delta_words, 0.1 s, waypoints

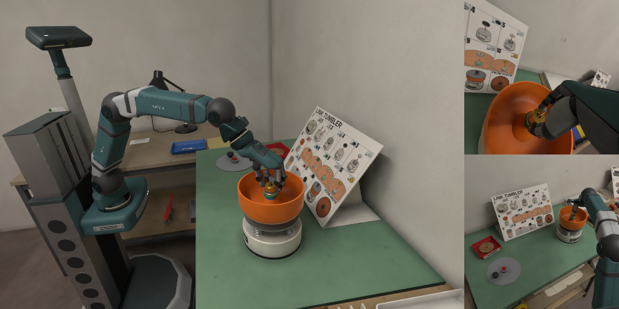R 73 385 580, 7 99 10, 83 0 -56, 19, tips 16 24 124, 15 71 125, 6 44 70. Camera 575, -4 44 90, 100 8 0

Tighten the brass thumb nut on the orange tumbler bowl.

R right 0 tipaway 0 close 6t483506500i516494500m500500500
